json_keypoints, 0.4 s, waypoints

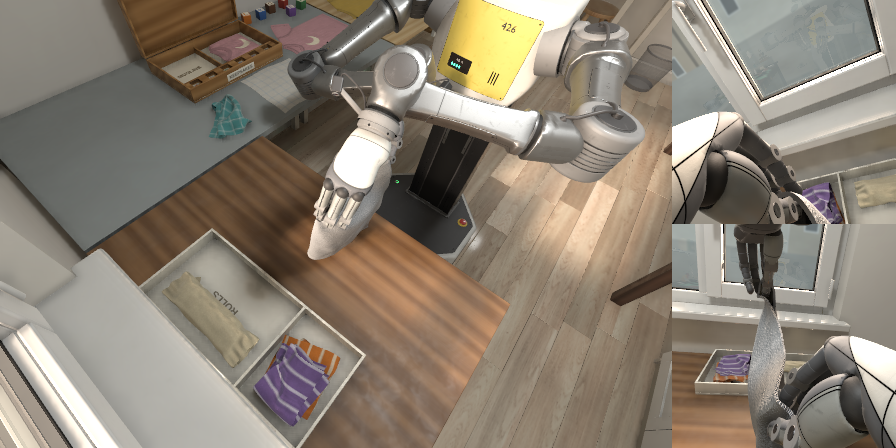R 576 10 224, 36 42 -83, 92 -33 22, 0, tips 18 46 133, 26 59 136, 6 60 135, -11 54 131. L 818 40 322, 27 -7 -96, -91 -34 -23, 0, tips 17 -43 134, 25 -58 135, 6 -58 135, -11 -53 132. Base. Camera 1077 235 774, -46 -32 -83, -63 77 6
{"right": {"points": [533.3, -40.4, 324.3, 566.8, 13.4, 221.9, 585.1, 6.8, 226.4], "thumb": [17.9, 46.1, 133.0], "index": [26.2, 59.2, 135.6], "middle": [6.1, 59.9, 135.2], "ring": [-11.1, 54.0, 131.4]}, "left": {"points": [784.7, 49.4, 436.9, 808.5, 36.9, 319.5, 826.7, 43.8, 324.2], "thumb": [17.4, -43.2, 133.8], "index": [25.5, -57.8, 135.1], "middle": [6.1, -57.8, 135.2], "ring": [-10.9, -52.8, 131.5]}, "base": [0.0, 0.0, 0.000]}

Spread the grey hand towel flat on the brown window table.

{"right": {"points": [527.1, -47.2, 362.1, 559.9, -9.8, 252.5, 578.3, -15.5, 257.8], "thumb": [20.9, 70.7, 121.3], "index": [21.9, 42.2, 128.3], "middle": [5.8, 51.2, 131.1], "ring": [-11.2, 54.8, 131.5]}, "left": {"points": [800.0, 37.4, 416.2, 823.1, 20.3, 299.2, 840.9, 28.6, 303.3], "thumb": [18.4, -56.4, 129.0], "index": [23.2, -51.2, 132.1], "middle": [6.6, -55.2, 133.3], "ring": [-10.9, -52.7, 131.5]}}
